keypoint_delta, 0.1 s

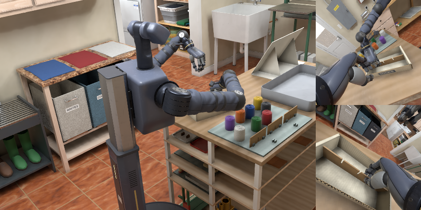R 260 919 1799, -1 100 2, -45 -3 89, 0, tips 14 39 124, 24 54 125, 6 54 125, -10 43 56, -22 42 51. L 174 752 1906, 9 99 -11, -66 14 74, 13, tips 15 -33 125, 23 -60 125, 6 -61 125, -10 -40 66, -22 -39 59. Base. Camera 973, -4 45 89, 100 9 0

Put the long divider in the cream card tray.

R500500500502500496498500504t500497500i500503500m500503500r500500500l500500500 L500500500497500503503499496t500500499i500500500m500500500r500500500l500500500 B500500500
